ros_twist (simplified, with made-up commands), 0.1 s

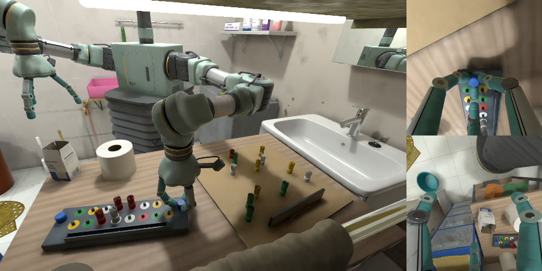R 449 -81 202, 0 0 -100, 0 100 0, 142, tips 0 -82 147, 71 41 147, -71 41 147. L 497 421 37, 0 0 -100, 54 84 0, 18, tips 0 17 146, 16 -9 146, -14 -8 147. Base. Camera 784 590 413, -81 -32 -48, -38 92 3

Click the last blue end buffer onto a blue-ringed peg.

right_twist: {linear: {x: 0.000, y: 0.000, z: 0.000}, angular: {x: 0.00, y: 0.00, z: 0.00}}
right_gripper: {position: 0.142}
right_thumb: {thumb_x: 0.000, thumb_y: 0.000, thumb_z: 0.000}
right_index: {index_x: 0.000, index_y: 0.000, index_z: 0.000}
right_middle: {middle_x: 0.000, middle_y: 0.000, middle_z: 0.000}
left_twist: {linear: {x: 0.000, y: 0.000, z: 0.000}, angular: {x: 0.00, y: 0.00, z: 0.00}}
left_gripper: {position: 0.024}
left_thumb: {thumb_x: 0.000, thumb_y: 0.009, thumb_z: 0.000}
left_index: {index_x: 0.019, index_y: -0.013, index_z: 0.000}
left_middle: {middle_x: -0.018, middle_y: -0.013, middle_z: 0.000}
cmd_vel: {linear: {x: 0.000, y: 0.000}, angular: {z: 0.00}}
